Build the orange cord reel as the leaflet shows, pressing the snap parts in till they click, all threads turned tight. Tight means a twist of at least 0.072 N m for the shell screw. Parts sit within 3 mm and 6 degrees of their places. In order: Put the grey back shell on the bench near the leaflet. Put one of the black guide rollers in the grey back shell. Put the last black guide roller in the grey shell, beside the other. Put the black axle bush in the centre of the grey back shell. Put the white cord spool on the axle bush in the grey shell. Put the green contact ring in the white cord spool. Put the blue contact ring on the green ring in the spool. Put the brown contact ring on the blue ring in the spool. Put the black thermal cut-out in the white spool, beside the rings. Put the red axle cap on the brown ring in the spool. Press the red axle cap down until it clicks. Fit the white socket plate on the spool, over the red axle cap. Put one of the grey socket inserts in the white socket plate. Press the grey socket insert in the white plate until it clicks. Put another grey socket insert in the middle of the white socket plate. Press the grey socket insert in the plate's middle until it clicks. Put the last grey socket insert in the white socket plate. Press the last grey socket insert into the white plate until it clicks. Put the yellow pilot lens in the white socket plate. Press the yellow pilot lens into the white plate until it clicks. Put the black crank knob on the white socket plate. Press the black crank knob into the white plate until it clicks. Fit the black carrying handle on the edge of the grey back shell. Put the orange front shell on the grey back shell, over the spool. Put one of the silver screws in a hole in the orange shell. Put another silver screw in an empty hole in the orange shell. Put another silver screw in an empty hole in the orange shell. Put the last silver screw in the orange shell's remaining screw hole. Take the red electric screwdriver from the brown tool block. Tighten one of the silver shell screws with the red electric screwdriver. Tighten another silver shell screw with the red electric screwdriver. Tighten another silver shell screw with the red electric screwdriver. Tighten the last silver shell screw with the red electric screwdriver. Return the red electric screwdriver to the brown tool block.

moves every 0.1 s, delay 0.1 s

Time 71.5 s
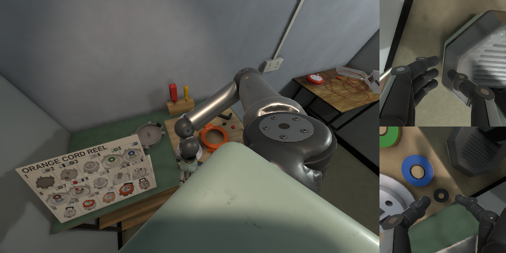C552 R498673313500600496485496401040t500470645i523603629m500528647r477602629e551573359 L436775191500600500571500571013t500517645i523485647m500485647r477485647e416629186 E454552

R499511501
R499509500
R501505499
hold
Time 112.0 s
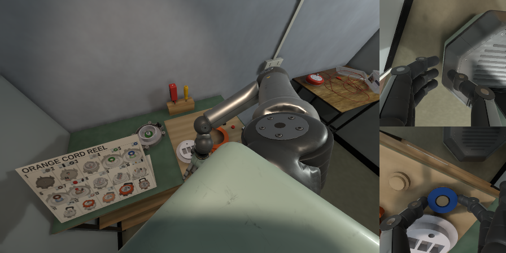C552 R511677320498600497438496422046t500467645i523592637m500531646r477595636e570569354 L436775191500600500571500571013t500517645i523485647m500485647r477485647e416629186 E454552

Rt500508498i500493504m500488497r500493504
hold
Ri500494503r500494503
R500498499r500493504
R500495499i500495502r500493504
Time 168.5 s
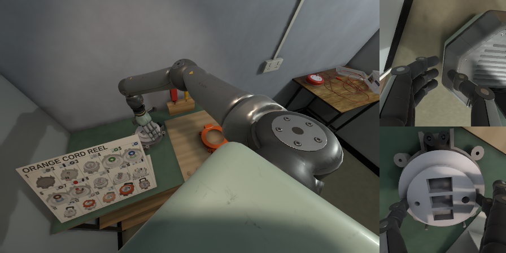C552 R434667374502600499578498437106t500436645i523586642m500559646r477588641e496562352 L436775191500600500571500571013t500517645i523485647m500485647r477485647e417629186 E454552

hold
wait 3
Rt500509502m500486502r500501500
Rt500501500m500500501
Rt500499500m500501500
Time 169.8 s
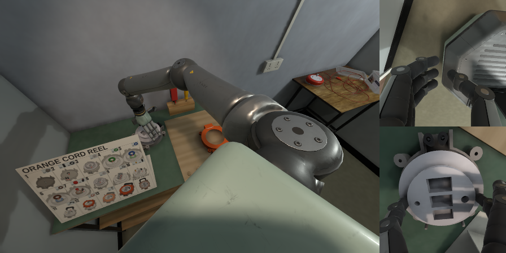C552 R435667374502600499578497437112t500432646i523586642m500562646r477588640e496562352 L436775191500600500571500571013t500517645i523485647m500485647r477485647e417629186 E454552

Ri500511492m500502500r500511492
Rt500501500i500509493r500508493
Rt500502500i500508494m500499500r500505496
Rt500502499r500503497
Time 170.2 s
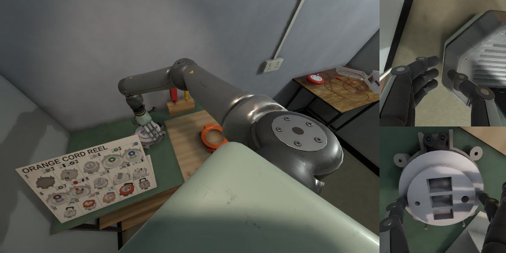C552 R435667374502600499578497437122t500428646i523597634m500568647r477599632e496562352 L436775191500600500571500571013t500517645i523485647m500485647r477485647e417629186 E454552

hold
R501497499i500502498r500504496
R501494499
R501492499
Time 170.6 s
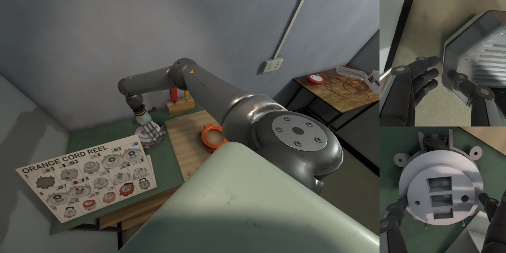C552 R435666374502600499578497437120t500430645i523600631m500568647r477599632e496561352 L436775191500600500571500571013t500517645i523485647m500485647r477485647e417629186 E454552

R501490499i500503497
R501491500
hold
hold
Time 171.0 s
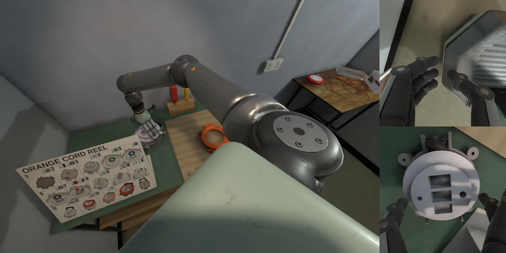C552 R435663374502600499578497437120t500430645i523601631m500568647r477599632e497559353 L436775191500600500571500571013t500517645i523485647m500485647r477485647e417629186 E454552

R501499499
hold
R505495498t500504500i500502498m500496500r500503497
R512489496500501500500t500507500m500493500
R522487494500502500500t500510500m500490500
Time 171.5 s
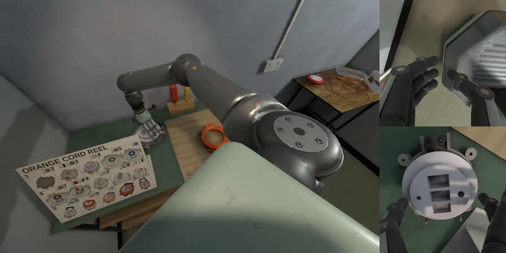C552 R436662374502600499578497437116t500432645i523600631m500566647r477599632e498559354 L436775191500600500571500571013t500517645i523485647m500485647r477485647e417629186 E454552

R534492491500503500500t500510500m500490500
R543497489499503500500t500508500m500489500
R550500487499503500500t500506500m500489500
R552502486499504500500t500506500m500488500
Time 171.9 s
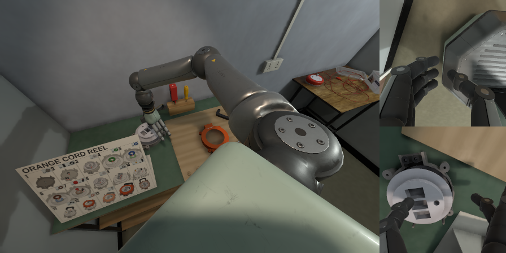C552 R451659370502600498575497434094t500442645i523600632m500554647r477599633e514556360 L436775191500600500571500571013t500517645i523485647m500485647r477485647e417629186 E454552

R553503486499504499500t500506500m500488500
R552503486499504499500t500507500m500488500e547498503
R551503485500504500500t500508500m500488500e547498500
R552503486500504500500t500509500m500488500e548500497
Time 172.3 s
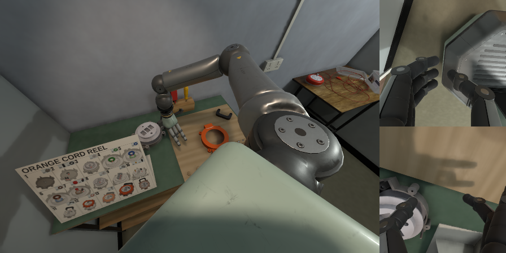C552 R474660364502600498571497429074t500448645i523600632m500540647r477599633e536556363 L436775191500600500571500571013t500517645i523485647m500485647r477485647e417629186 E454552

R553503486499504499500t500509500m500495500e548499494
R553503486499504499500t500509500m500495500
R551502486499504499500t500509500m500497500
R552503485499504499500t500510500
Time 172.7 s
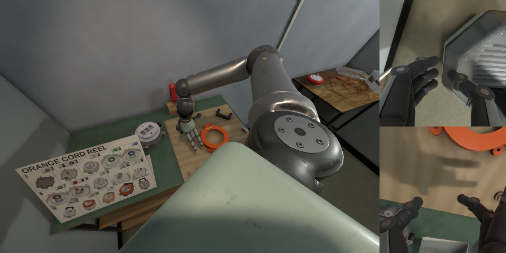C552 R497661358503600497566496425057t500458645i523600632m500532647r477599633e558555360 L436775191500600500571500571013t500517645i523485647m500485647r477485647e416629186 E454552

R553503485499503500500t500507500m500499500
R552503486500503500500t500504499i500502498m500492498r500503497
R553503486500504499500t500501500i500503497m500499500r500504496
R553503485500504499500t500503500
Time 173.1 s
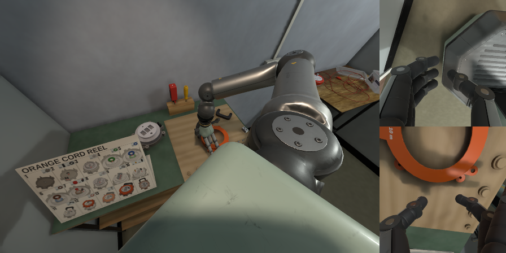C552 R520663352503600497562496422044t500465645i523599632m500527646r477598633e580555351 L435775191500600500571500571013t500517645i523485647m500485647r477485647e416629186 E454552

R552502486500504500500t500504500i500503497m500497500r500504496
R552502486499504500500t500510498i500500499m500488497r500501499
R551503486499504500500t500502500i500503498m500502500r500504496e539495458
R551503486500504500500i500503498r500504496e534495456
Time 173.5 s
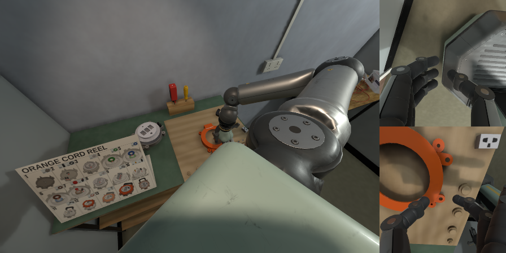C552 R543664346503600495557495418034t500470644i523598634m500522645r477597634e599553336 L435775191500600500571500571013t500517645i523485647m500485647r477485647e416629186 E454552

R550503486500504500500t500498501i500503498r500504497e530492456
R547505486500503499500i500504496e524493461
R539508489500503499500r500504496
R528511492i500503497r500503497
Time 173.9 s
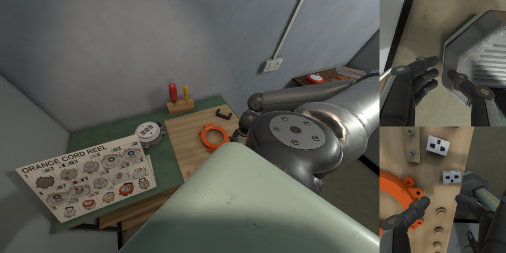C552 R564667341503600495552495415042t500469645i523600632m500529646r477600632e613550317 L435775192500600500571500571013t500517645i523485647m500485647r477485647e416629186 E454552

R517513495500502500500
R508510498
Rr500501499
hold
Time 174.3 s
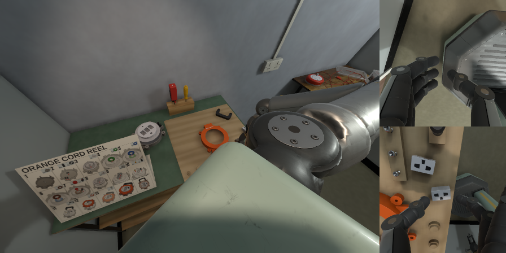C552 R571671339502600495550494414043t500469645i523600632m500529646r477602630e615549312 L435775191500600500571500571013t500517645i523485647m500485647r477485647e416629186 E454552

Ri500504496
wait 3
R499500499
hold
R499499499
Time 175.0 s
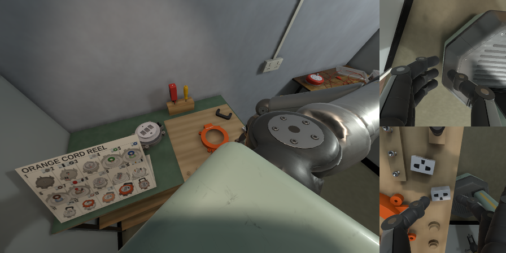C552 R571672339502600495550494414043t500469645i523600632m500529646r477602629e615549313 L435775192500600500571500571013t500517645i523485647m500485647r477485647e416629186 E454552

hold
hold
R500504499
R500509500500500499500
R500509500
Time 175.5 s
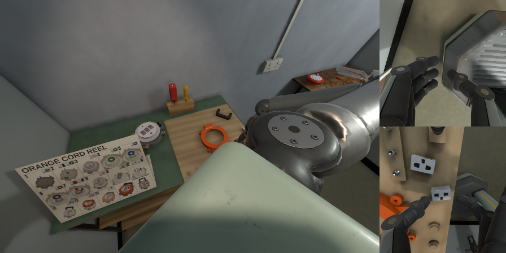C552 R570672339503600495550494414043t500469645i523600632m500529646r477602629e614549314 L435775192500600500571500571013t500517645i523485647m500485647r477485647e416629186 E454552

R500507499
R500504499
hold
hold
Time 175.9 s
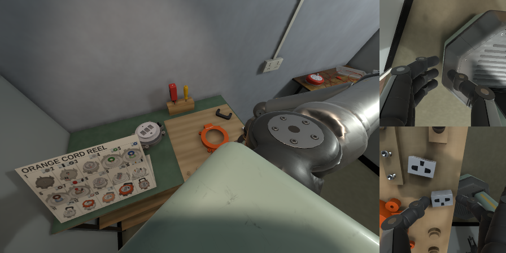C552 R570676340503600495550494414043t500469645i523600632m500529646r477602629e613550317 L435775191500600500571500571013t500517645i523485647m500485647r477485647e416629186 E454552

hold
Rt500504500i500503497m500497500
Rt500507500m500493500
R499499499t500510500m500490500
Rt500505500i500503497m500495500
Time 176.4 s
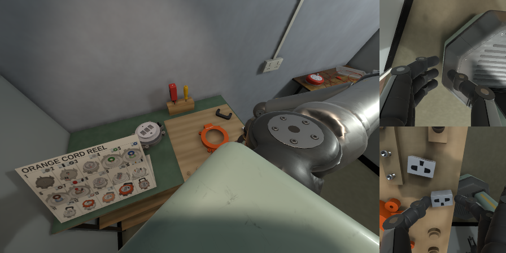C552 R570676340503600495550494414035t500473645i523599632m500526647r477602629e613550317 L435775191500600500571500571013t500517645i523485647m500485647r477485647e416629186 E454552

Rt500501500m500499500
Rt500504499i500502498m500493498r500498502
Rt500507497i500499500m500488496r500495504
Rt500509497i500496503m500486495r500494505
Ri500495504m500487496r500494505
Rt500510497i500496503m500486496r500494505
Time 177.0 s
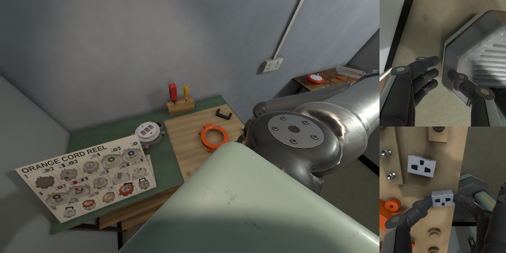C552 R570676340503600495550494414031t500475645i523595636m500524646r477599632e613550317 L435775191500600500571500571013t500517645i523485647m500485647r477485647e416629186 E454552

Ri500497502r500494505
Rr500493505
Rr500493504
R500494499i500501499r500493504e503501494
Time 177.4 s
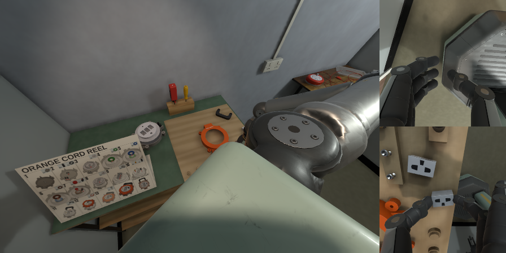C552 R570676340503600495550494414031t500475645i523588641m500524646r477592638e613550317 L435775191500600500571500571013t500517645i523485647m500485647r477485647e416629186 E454552

R499486499r500493504e506500490
R491480500500499500500r500493504
R480478502500498500500
R467482506501498500500
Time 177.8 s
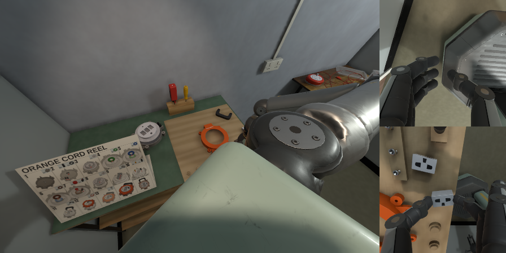C552 R569671340503600495551494414031t500475645i523585642m500524646r477584642e614550314 L435775192500600500571500571013t500517645i523485647m500485647r477485647e416629186 E454552

R456487509501497499500r500497501
R450491510500496499500
R448494510500496499500
R447495509500496499500r500498501
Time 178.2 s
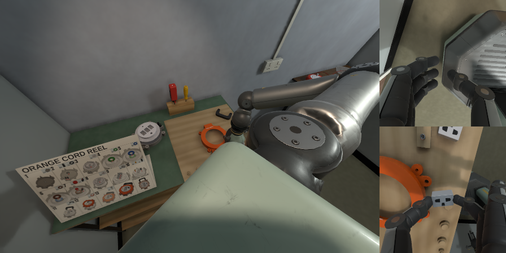C552 R552665344504600496555494416031t500475645i523585643m500524646r477579645e606552327 L435775192500600500571500571013t500517645i523485647m500485647r477485647e416629186 E454552

R448495509500496499500
R448495509501496499500
R449495508501496499500
R449495509501496500500e449500531
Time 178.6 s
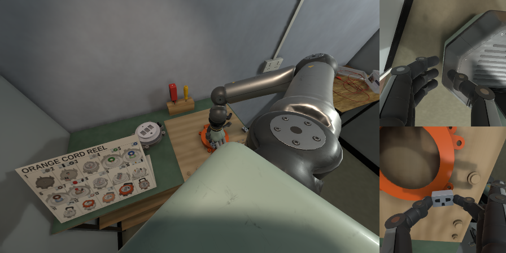C552 R528663348506600497560494420031t500475645i523585643m500524646r477577645e588555346 L435775191500600500571500571013t500517645i523485647m500485647r477485647e416629186 E454552

R448495510501496500500e447499527
R449495510501496499500e449501522
R449496508500496499500e447502518
R448495509501496500500e447500514
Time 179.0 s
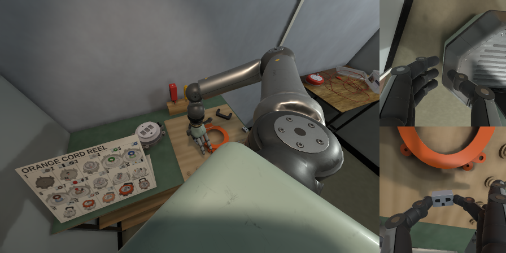C552 R506662353507600498564494424031t500475645i523585643m500524646r477577645e565555358 L436775191500600500571500571013t500517645i523485647m500485647r477485647e416629186 E454552

R449495509501497500500e448499510
R449495509501496500500
R448495509501496500500
R449494509501496499500
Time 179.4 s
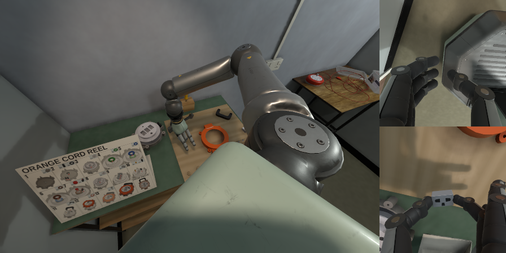C552 R483660357508600499568494427031t500475645i523585643m500524646r477577645e542555363 L436775191500600500571500571013t500517645i523485647m500485647r477485647e417629186 E454552

R449495509501496499500e445492496
R449495509501496500500e444488493
R449494510502496500500
R450495510502496500500
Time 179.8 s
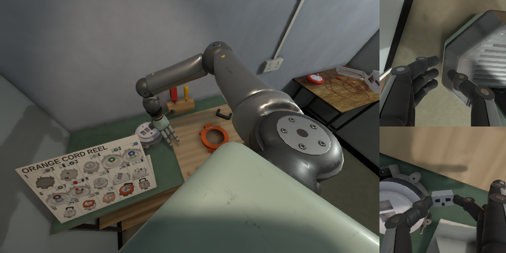C552 R461659362510600501573493432031t500475645i523585643m500524646r477577645e519553361 L436775191500600500571500571013t500517645i523485647m500485647r477485647e417629186 E454552

R452496509501496500500
R456497508501497500500
R463499507501497500500
R472502505
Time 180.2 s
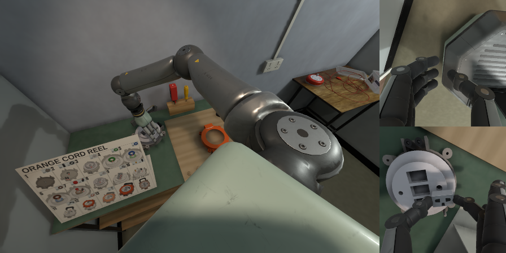C552 R439657366511599503576494436031t500475645i523585643m500524646r477577645e497553354 L436775191500600500571500571013t500517645i523485647m500485647r477485647e417629186 E454552

R482506503501498500500
R491506502
hold
hold
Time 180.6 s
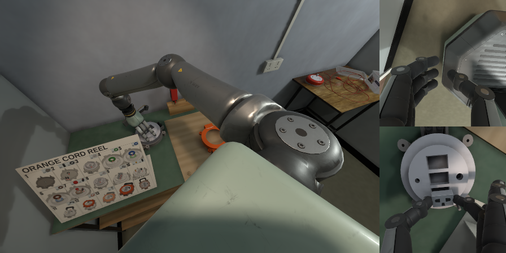C552 R430659368511599503578493438031t500475645i523585643m500524646r477577646e486556347 L436775191500600500571500571013t500517645i523485647m500485647r477485647e417629186 E454552

hold
hold
hold
hold
R502500500
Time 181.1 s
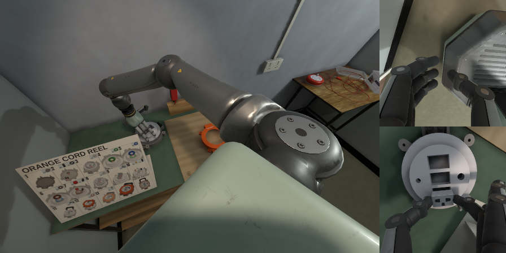C552 R429659368511599504578494438031t500475645i523585643m500524646r477577645e486556347 L436775191500600500571500571013t500517645i523485647m500485647r477485647e417629186 E454552

hold
hold
hold
R502500500
R502502501499500501500
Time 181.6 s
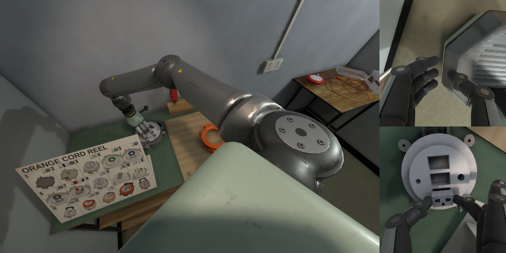C552 R430660368511599504578494438031t500475645i523585643m500524646r477577646e486557347 L436775191500600500571500571013t500517645i523485647m500485647r477485647e417629186 E454552

R502503502499501502500
R502503502
R502503500500500500500
R501502498
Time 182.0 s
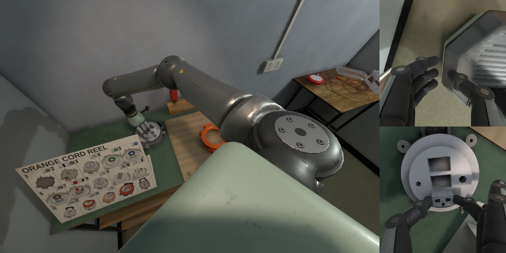C552 R430661369509600503578494437031t500475645i523585643m500524646r477577645e487557348 L436775191500600500571500571013t500517645i523485647m500485647r477485647e417629186 E454552

R500500498
R501500499498500502500
R502501501496500504500
R503501502496500504500
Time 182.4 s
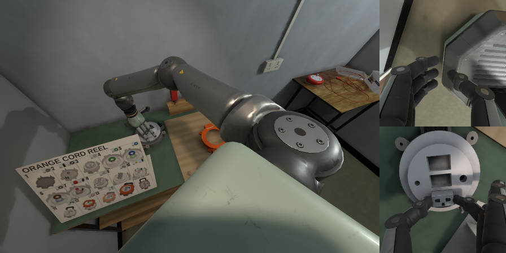C552 R430662369508600501578494437031t500475645i523585643m500524646r477577646e488558348 L436775191500600500571500571013t500517645i523485647m500485647r477485647e417629186 E454552

R503501501496500503500
hold
R501500499499500501500
hold
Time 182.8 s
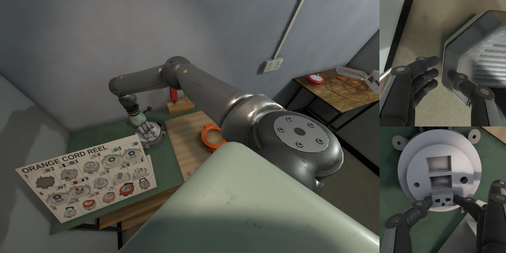C552 R430663369504600496578494438031t500475645i523585643m500524646r477577645e491559350 L436775191500600500571500571013t500517645i523485647m500485647r477485647e417629186 E454552

hold
Rt500506498i500503498m500490497
Rt500502500i500501499m500497500
Rt500499500i500501500m500501500
hold
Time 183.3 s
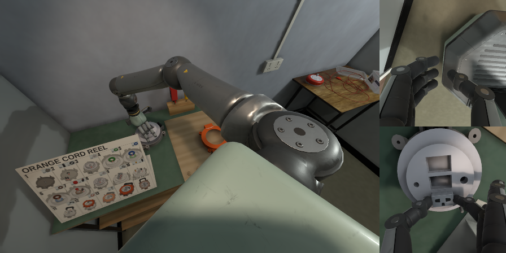C552 R430663369504600496578494438032t500474645i523583644m500524647r477577645e491559350 L436775191500600500571500571013t500517645i523485647m500485647r477485647e417629186 E454552

Rt500499500i500502499m500501500
Rt500499500
Rt500496500i500503498m500503500r500503499
Rt500495500i500502499m500504500
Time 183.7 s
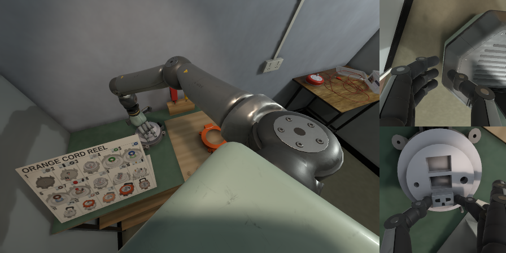C552 R430663369504600496578494438035t500473645i523585642m500526647r477577645e491559350 L436775191500600500571500571013t500517645i523485647m500485647r477485647e417629186 E454552

Rt500495500m500503500
Rt500498500m500501500r500501499
Rt500499500
hold
R501498500
R500494501502500501500
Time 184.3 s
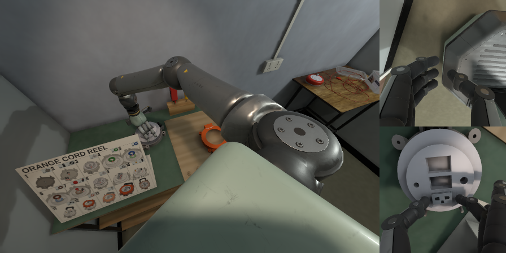C552 R430663369504600496578494438042t500469645i523587641m500529647r477580644e491559350 L436775191500600500571500571013t500517645i523485647m500485647r477485647e417629186 E454552

R498492502503500503500i500504497r500505497
R494494505504500504500i500508495r500512493
R491497507504500505500i500511492r500514492
R491500507504500504500i500511491r500512492
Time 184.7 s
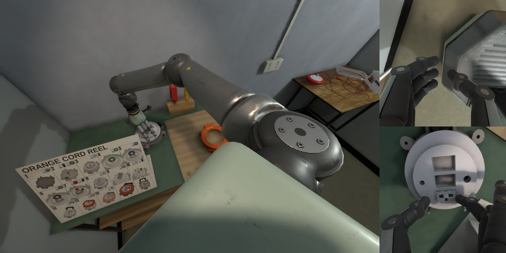C552 R428661371500600500578500438042t500469645i523590640m500529647r477584642e493557351 L436775191500600500571500571013t500517645i523485647m500485647r477485647e417629186 E454552

R494502506503500503500i500508493r500510492
R497505502502500502500i500504497r500508493
R500507500i500504497r500506495
R502509499r500504497
